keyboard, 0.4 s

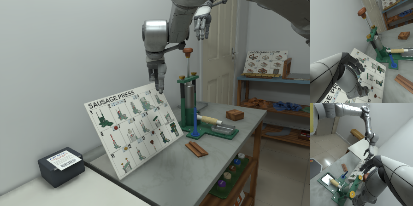R 250 -6 1060, 2 100 2, -56 2 -83, 79, tips 11 3 134, 26 98 136, 7 98 135, -11 43 71. L 10 180 769, 1 100 0, 8 -1 -100, 45, tips 14 -20 134, 26 -82 136, 6 -81 135, -10 -43 71. Base. Camera 1202, -2 30 96, 100 7 0

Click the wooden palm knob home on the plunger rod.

R> d52 r3 w18
